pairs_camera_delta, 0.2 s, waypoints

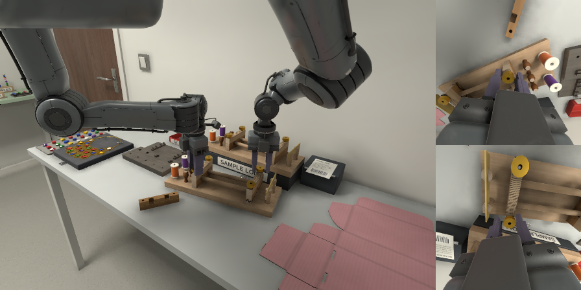R 142 74 817, 0 91 42, -99 -5 9, 33. L -73 76 811, -1 91 42, -50 -36 79, 33. Base. Camera 503, 1 -91 -42

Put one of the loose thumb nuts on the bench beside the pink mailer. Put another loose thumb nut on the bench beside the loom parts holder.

R: position x=-1 y=+0 z=+0 rotation rx=-0.2 ry=+24.1 rz=+11.1 | L: rotation rx=-0.2 ry=+24.1 rz=+11.1 | base forward=+0 left=+0 turn_left=+0.0
